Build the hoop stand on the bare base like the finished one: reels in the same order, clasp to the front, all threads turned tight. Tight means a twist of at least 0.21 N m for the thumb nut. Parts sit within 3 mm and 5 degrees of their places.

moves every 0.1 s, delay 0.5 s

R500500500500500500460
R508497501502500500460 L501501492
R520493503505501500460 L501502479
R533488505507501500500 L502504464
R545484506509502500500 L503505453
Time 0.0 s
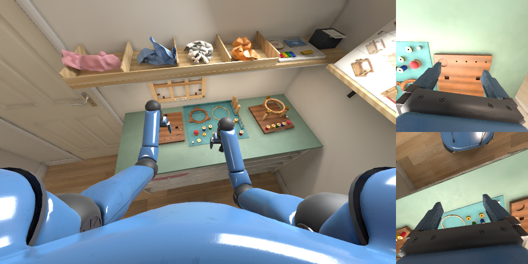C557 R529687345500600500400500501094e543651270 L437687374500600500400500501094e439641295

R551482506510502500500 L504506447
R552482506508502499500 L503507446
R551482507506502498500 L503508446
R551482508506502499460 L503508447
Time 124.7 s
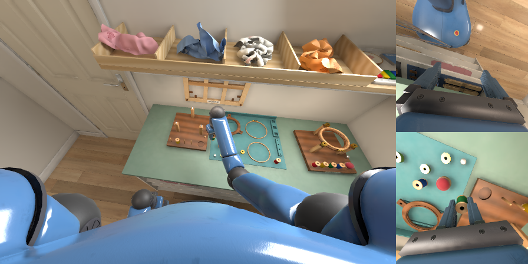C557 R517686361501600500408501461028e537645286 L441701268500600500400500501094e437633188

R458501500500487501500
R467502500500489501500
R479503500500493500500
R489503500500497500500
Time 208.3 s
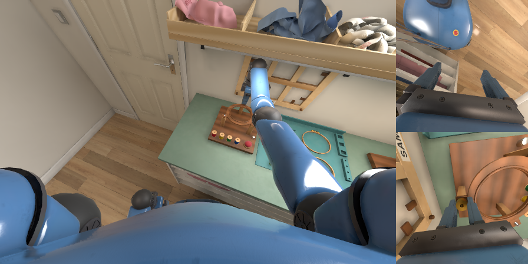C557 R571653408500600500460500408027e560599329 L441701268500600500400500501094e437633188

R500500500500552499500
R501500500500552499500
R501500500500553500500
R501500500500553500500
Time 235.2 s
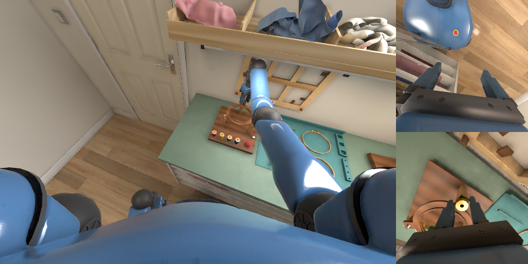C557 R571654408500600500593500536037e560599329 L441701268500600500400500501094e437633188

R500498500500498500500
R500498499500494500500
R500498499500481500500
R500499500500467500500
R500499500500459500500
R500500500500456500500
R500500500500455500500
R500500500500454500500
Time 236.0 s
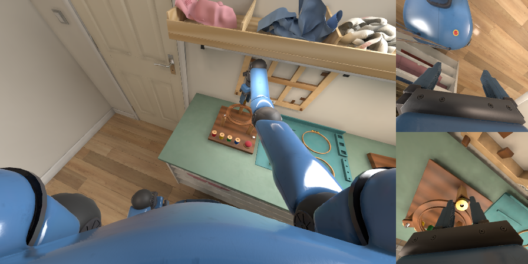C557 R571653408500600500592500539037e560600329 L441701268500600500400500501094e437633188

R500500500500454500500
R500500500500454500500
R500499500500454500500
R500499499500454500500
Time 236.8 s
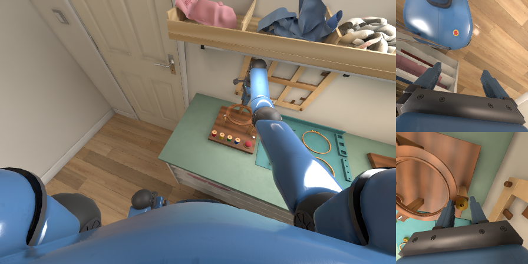C557 R571653408500600500489500599037e560599329 L441701268500600500400500501094e437633188

R500500500
hold
R500500500500500500481
R500500500500502500500
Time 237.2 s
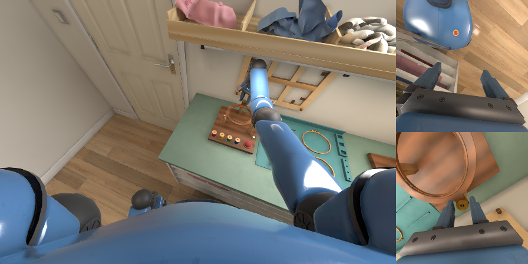C557 R571653408500600500428500570037e560600329 L441701268500600500400500501094e437633188

R500499500500506500500
R500499500500519500500
R500500499500531500500
R500500499500530500500
R500500500500524500500
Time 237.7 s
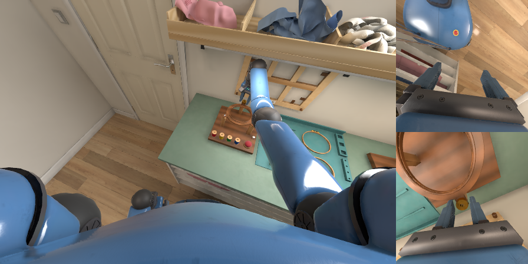C557 R571653408500600500423500564037e560600329 L441701268500600500400500501094e437633188

R500500500500521500500
R500500500500521500500
R500500500500521500500
R500500500500521500500
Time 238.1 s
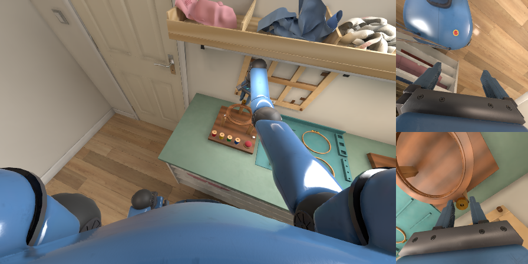C557 R571653408500600500443500582037e560600329 L441701268500600500400500501094e437633188

R500500500500520500500
R500500500500521500500
R500500500500493500500
hold
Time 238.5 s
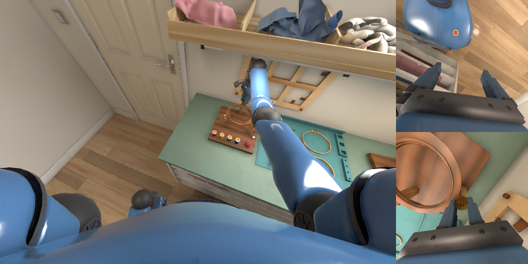C557 R571653408500600500475500597027e560600329 L441701268500600500400500501094e437633188

hold
hold
hold
R500500500500506500500
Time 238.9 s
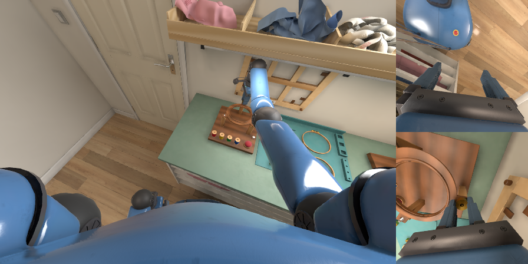C557 R571653408500600500505500600027e560599329 L441701268500600500400500501094e437633188

R500500500500510500500
R500500500500508500500
hold
hold
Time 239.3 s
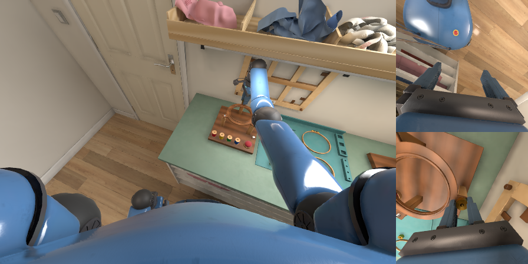C557 R571653408500600500491500600026e560599329 L441701268500600500400500501094e437633188

R500500500500501500510
hold
hold
hold
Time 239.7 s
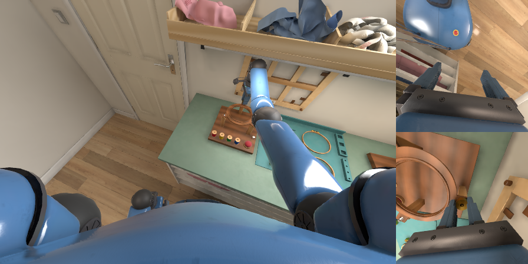C557 R571653408500600500500500600027e560599329 L441701268500600500400500501094e437633188

hold
hold
R500487498500500500504
R502477495501500499500
R506479489504499498500
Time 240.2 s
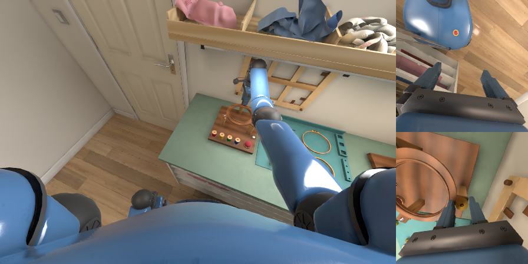C557 R571653408500600500501500600037e560599329 L441701268500600500400500501094e437633188

R509486482506498496500
R511492479510499494500
R512496477514499493500
R516500470514498492500
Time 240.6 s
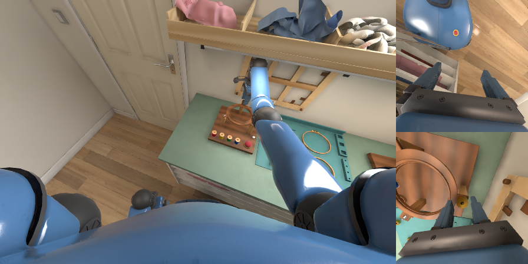C557 R571650407500600500501500600041e560600329 L441701267500600500400500501094e437633188

R520503460513498490500
R522507454509499489500
R523509451505499489500
R523512450502499489500
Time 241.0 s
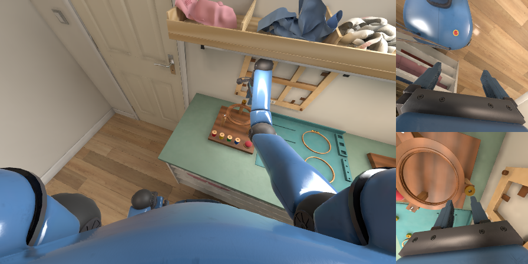C557 R575644400507599513499487599041e559614321 L441701268500600500400500501094e437633188

R523515450499500490500
R522517451495499491500
R521519451493499492500
R520522451492499493500
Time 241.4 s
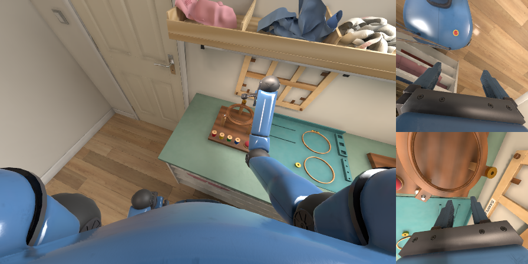C557 R583646382521593530493471595041e558634302 L441701268500600500400500501094e437633188

R520524451490499494500
R519525453489498496500
R518526454488498498500
R516524459490498499500
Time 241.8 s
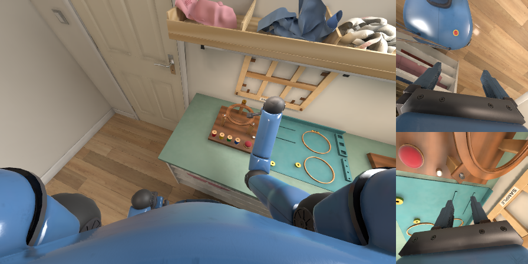C557 R592652360533590528488475596041e557646284 L441701268500600500400500501094e437633188

R513521466493498499500
R509517477496499499500
R504511488498499499500
R502505496
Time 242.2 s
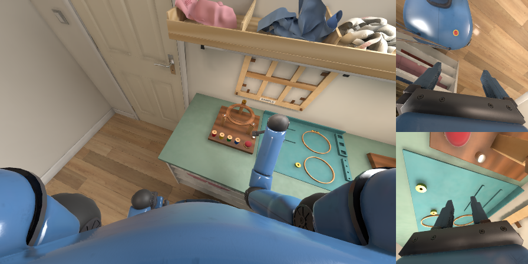C557 R600663339539591515484490598041e555652268 L441701268500600500400500501094e437633188

R501502499
hold
hold
hold
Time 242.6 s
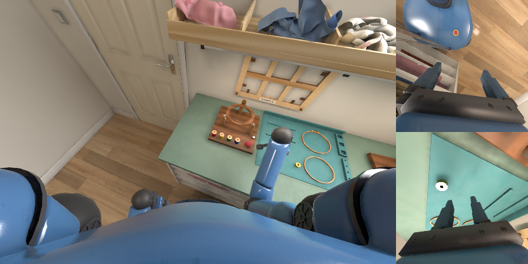C557 R605672326540591508481499598041e553654257 L441701268500600500400500501094e437633188

R499498500 L500498500
R499493500e500494501 L500494500e500494500
R500487500e500487500 L500488500e500487500
R500482500e500481500 L500483500e500481500
R500478500e500479501 L500478500e500479500
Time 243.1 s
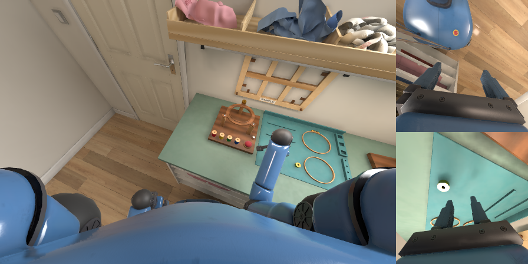C557 R605673325540591508481500598041e552654255 L441701268500600500400500501094e437633188

R500474500e501479503 L500473500e500478499
R500475500e501479503 L500474500e500479499
R500478500e501480501 L500478500e500480500
R500481500e500480500 L500482500e500480500
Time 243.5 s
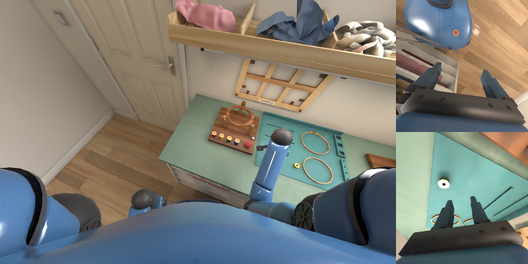C557 R605672325540591508481500598041e552655255 L441701268500600500400500501094e437634188

R500481500e500480500 L500482500e500480500
R500480500e500480500 L500480500e500480500
R500479500e500480501 L500479500e500480500
R500481500e500480500 L500480500e500480500
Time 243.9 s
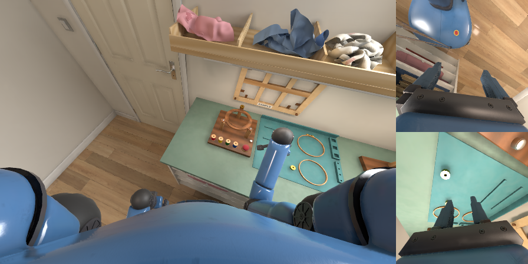C557 R605671325540591508481500598041e553655256 L441699268500600500400500501094e437634188

R500481500e500480500 L500481500e500480500
R500480500e500480500 L500480500e500480500
R500480500e500480500 L500480500e500480500
R500480500e500480500 L500480500e500480500
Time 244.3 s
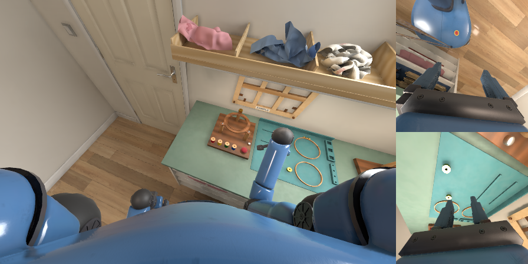C557 R605671326540591508481500598041e553655256 L441700268500600500400500501094e437634188

R500481500e500480500 L500481500e500480500
R500480500e500480500 L500480500e500480500
R500482500e500480499 L500482500e500480500
R500487500e499481497 L500487500e500481500
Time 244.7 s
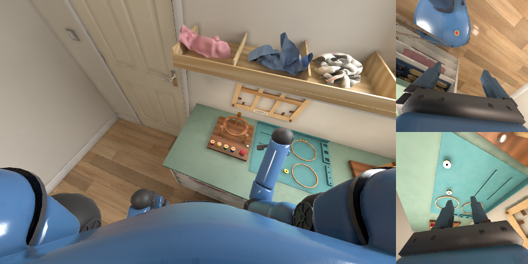C557 R605671326540591508481500598041e553655256 L441700268500600500400500501094e437634188

R500493499e499488498 L500493500e500488500
hold
hold
hold
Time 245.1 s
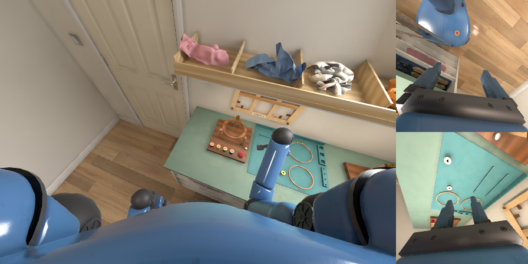C557 R605671326540591508481500598041e553655256 L441700268500600500400500501094e437634188

hold
R506508498500499503500
R513518495499498505500
R520527491498496507500
